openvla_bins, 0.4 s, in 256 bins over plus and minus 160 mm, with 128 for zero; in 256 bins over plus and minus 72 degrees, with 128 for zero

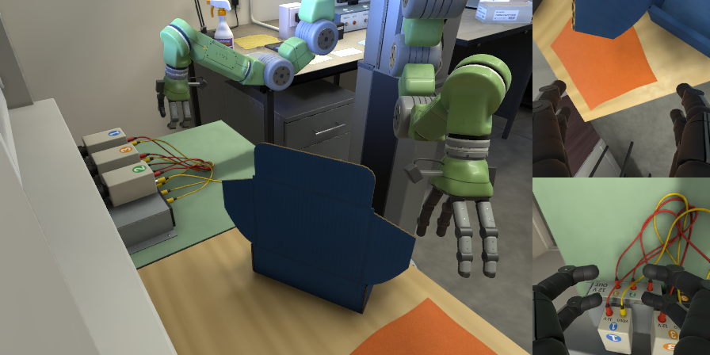R -277 -163 1125, -22 77 60, 48 62 -62, 45, tips 19 -31 131, 18 31 130, -18 31 131, -18 -31 130. L 301 112 618, -2 97 24, -2 -24 97, 126, tips 18 74 147, 18 -74 147, -18 -74 147, -18 74 147. Base. Camera 619, -2 -83 -55

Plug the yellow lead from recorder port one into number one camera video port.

176 105 137 105 120 134 92 128 128 128 128 128 128 128 128 128 128 128 128 128 128 128 128 128 128 255 128 128 128 128 128 128 128 128 128 128 128 128 128 128 128
